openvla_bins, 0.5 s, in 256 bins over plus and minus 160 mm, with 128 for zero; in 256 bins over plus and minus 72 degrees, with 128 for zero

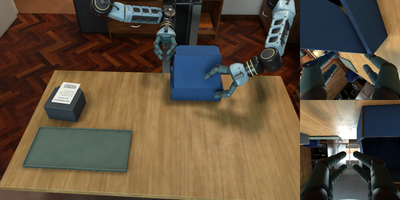R 62 -193 1110, -9 88 -46, 100 5 -8, 15, tips 18 -16 131, 19 15 131, -19 15 131, -19 -15 131. L 247 -58 1019, -80 38 46, 48 87 12, 67, tips 19 41 131, 19 -42 131, -19 -41 131, -19 41 131. Base. Camera 802, -2 -69 -73

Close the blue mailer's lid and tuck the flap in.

137 107 94 191 129 137 3 128 132 127 128 122 126 128 122 126 128 135 126 128 128 128 128 128 128 152 128 128 128 128 128 128 128 128 128 128 128 128 128 128 128
